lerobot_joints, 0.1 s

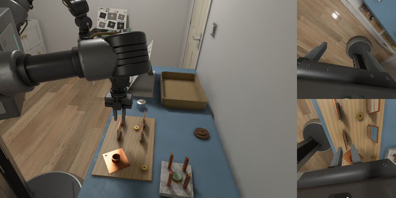R joints 101 17 -114 111 -67 3 -61, 468 -129 136, 0 0 -100, 89 -46 0, 24. L joints -38 140 22 129 -46 13 161, 413 365 232, 0 0 -100, 0 -100 0, 110. Torso joints 765. Base. Camera 307 -737 667, 36 74 -56, 92 -40 7
{"right_j1.pos": 101.3, "right_j2.pos": 17.1, "right_j3.pos": -114.0, "right_j4.pos": 110.8, "right_j5.pos": -67.1, "right_j6.pos": 2.9, "right_j7.pos": -60.8, "right_grip.pos": 22, "left_j1.pos": -38.3, "left_j2.pos": 140.3, "left_j3.pos": 21.8, "left_j4.pos": 128.6, "left_j5.pos": -45.7, "left_j6.pos": 13.3, "left_j7.pos": 160.7, "left_grip.pos": 100, "t1.pos": 765.0, "forward.pos": 0.0, "left.pos": 0.0, "turn_left.pos": 0.0}

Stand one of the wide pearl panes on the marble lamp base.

{"right_j1.pos": 98.9, "right_j2.pos": 16.3, "right_j3.pos": -114.7, "right_j4.pos": 109.8, "right_j5.pos": -66.1, "right_j6.pos": 0.6, "right_j7.pos": -61.2, "right_grip.pos": 22, "left_j1.pos": -38.3, "left_j2.pos": 140.3, "left_j3.pos": 21.9, "left_j4.pos": 128.7, "left_j5.pos": -45.7, "left_j6.pos": 13.3, "left_j7.pos": 160.8, "left_grip.pos": 100, "t1.pos": 765.2, "forward.pos": 0.1, "left.pos": 0.0, "turn_left.pos": 0.0}
